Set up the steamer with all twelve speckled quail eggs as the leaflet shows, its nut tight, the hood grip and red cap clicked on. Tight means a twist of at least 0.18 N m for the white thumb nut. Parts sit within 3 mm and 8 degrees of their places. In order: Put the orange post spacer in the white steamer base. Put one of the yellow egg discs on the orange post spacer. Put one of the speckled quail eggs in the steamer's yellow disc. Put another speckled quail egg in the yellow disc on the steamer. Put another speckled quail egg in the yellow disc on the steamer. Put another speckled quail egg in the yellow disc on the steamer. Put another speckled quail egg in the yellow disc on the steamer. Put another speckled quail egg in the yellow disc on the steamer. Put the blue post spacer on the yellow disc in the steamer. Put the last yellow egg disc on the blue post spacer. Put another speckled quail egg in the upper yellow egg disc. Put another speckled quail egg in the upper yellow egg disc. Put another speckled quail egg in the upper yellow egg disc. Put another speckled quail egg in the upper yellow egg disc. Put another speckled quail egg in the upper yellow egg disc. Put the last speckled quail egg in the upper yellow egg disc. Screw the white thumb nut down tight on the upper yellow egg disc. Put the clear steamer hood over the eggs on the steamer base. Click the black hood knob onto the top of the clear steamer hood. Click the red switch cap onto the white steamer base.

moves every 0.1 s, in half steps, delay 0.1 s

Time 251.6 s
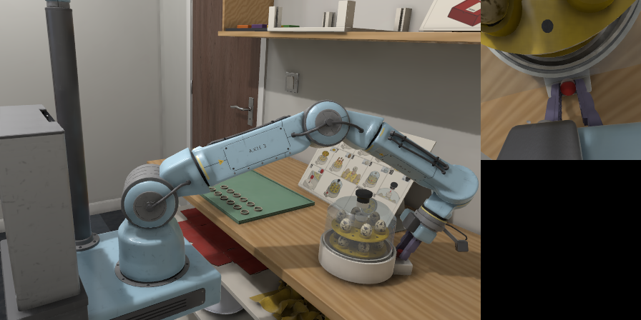C517 R601616453459591502503499600020e547539460

R502498500
R502494500
hold
hold
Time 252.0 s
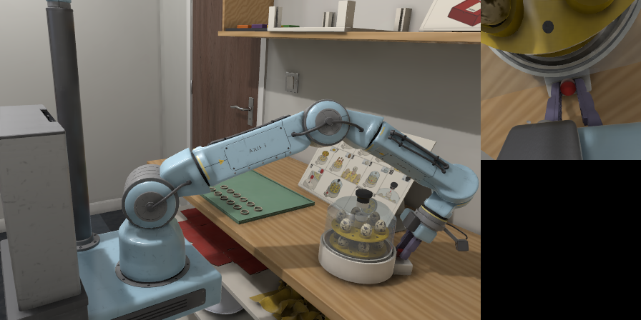C517 R601616453459591502503500600020e547539460

hold
R500488502
R500480502
R502476500
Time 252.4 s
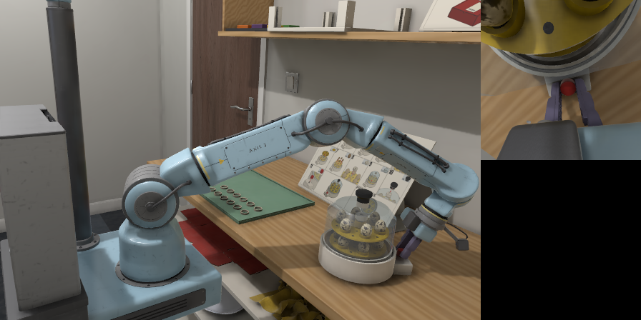C517 R601615453459591502503500600020e547538460

R502482500
R500488500
hold
hold
